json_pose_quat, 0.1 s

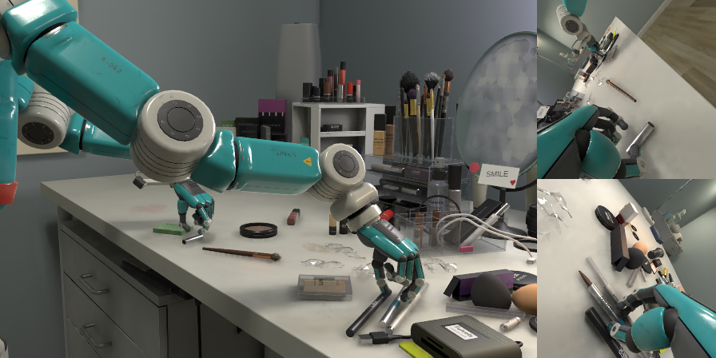R 349 -467 757, 0 0 -100, 28 -96 0, 13, tips 10 20 82, 15 42 82, 4 43 83, -7 27 44, -14 26 40. L 377 -69 754, 0 0 -100, -9 100 0, 11, tips 11 -16 72, 11 -46 72, 4 -29 49, -7 -26 43, -14 -26 40. Camera -259 -785 1008, 75 64 -16, 65 -76 0
{"right": {"position": [0.349, -0.467, 0.757], "rotation": [0.001, -0.990, -0.142, 0.000], "gripper": 0.013, "thumb": [0.010, 0.020, 0.082], "index": [0.015, 0.042, 0.082], "middle": [0.004, 0.043, 0.083], "ring": [-0.007, 0.027, 0.044], "little": [-0.014, 0.026, 0.040]}, "left": {"position": [0.377, -0.069, 0.754], "rotation": [0.000, -0.046, 0.999, 0.000], "gripper": 0.011, "thumb": [0.011, -0.016, 0.072], "index": [0.011, -0.046, 0.072], "middle": [0.004, -0.029, 0.049], "ring": [-0.007, -0.026, 0.043], "little": [-0.014, -0.026, 0.040]}}

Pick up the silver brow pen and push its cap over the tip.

{"right": {"position": [0.349, -0.467, 0.753], "thumb": [0.010, 0.019, 0.082], "middle": [0.004, 0.042, 0.082], "ring": [-0.007, 0.026, 0.044]}, "left": {"position": [0.377, -0.068, 0.748], "rotation": [0.001, -0.048, 0.999, 0.001]}}
